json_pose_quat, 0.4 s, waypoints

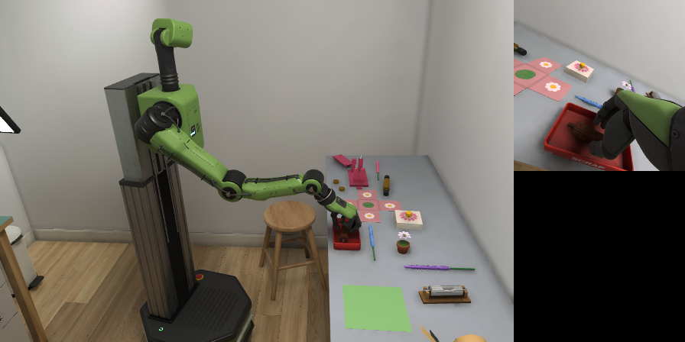R 703 -45 42, -1 14 -99, 100 7 0, 30, tips 14 23 124, 24 67 125, 6 70 126, -10 43 56. Base. Camera 892 -1286 872, -34 83 -43, 93 35 -6
{"arm": {"position": [0.703, -0.045, 0.042], "rotation": [0.051, -0.681, -0.729, -0.046], "gripper": 0.030, "thumb": [0.014, 0.023, 0.124], "index": [0.024, 0.067, 0.125], "middle": [0.006, 0.070, 0.126], "ring": [-0.010, 0.043, 0.056]}, "base": [0.000, 0.000, 0.000]}

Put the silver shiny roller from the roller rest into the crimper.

{"arm": {"position": [0.692, -0.091, 0.081], "rotation": [0.071, -0.737, -0.670, -0.052], "thumb": [0.015, 0.024, 0.124], "index": [0.024, 0.069, 0.125], "middle": [0.007, 0.069, 0.125], "ring": [-0.010, 0.040, 0.065]}}
